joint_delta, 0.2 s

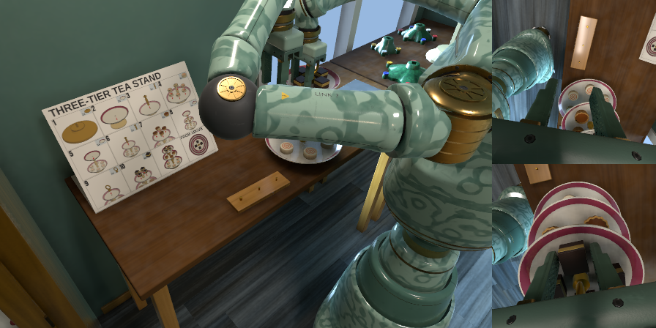R joints 102 14 -94 91 129 -105 32, 455 -16 267, 0 0 -100, 98 -20 0, 40. L joints 98 44 -68 115 159 -143 -155, 398 193 374, 0 0 -100, 97 -26 0, 41. Torso joints 376. Base. Camera 4 751 752, 48 -56 -67, -76 -65 0

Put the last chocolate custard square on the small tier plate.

R514499503497518491501500 B500500500
